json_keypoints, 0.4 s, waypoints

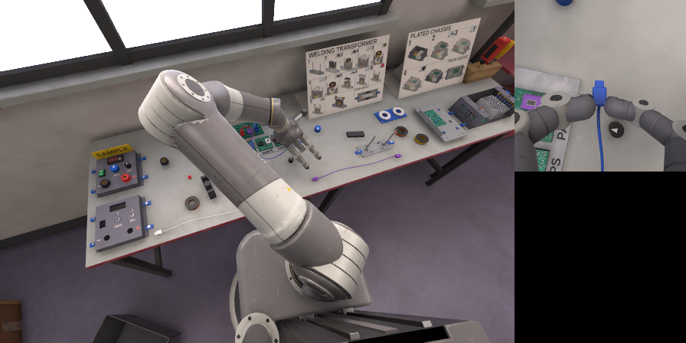R 564 -99 77, 14 -50 -85, -94 -34 4, 8, tips 0 -17 158, 30 110 168, 0 14 160, -30 113 166. Base. Camera 6 148 853, 49 -7 -87, -13 -99 0
{"arm": {"points": [546.9, -39.0, 179.4, 577.2, -94.4, 76.5, 551.3, -103.7, 77.5], "thumb": [0.0, -16.8, 157.9], "index": [30.3, 110.4, 168.0], "middle": [0.0, 14.0, 160.0], "ring": [-30.3, 112.6, 166.5]}, "base": [0.0, 0.0, 0.000]}

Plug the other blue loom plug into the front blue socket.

{"arm": {"points": [566.6, -44.9, 227.1, 583.1, -70.8, 110.7, 564.1, -77.1, 111.1], "thumb": [0.0, -7.8, 152.9], "index": [30.3, 108.0, 169.3], "middle": [0.0, -1.0, 152.1], "ring": [-30.3, 108.5, 169.2]}}
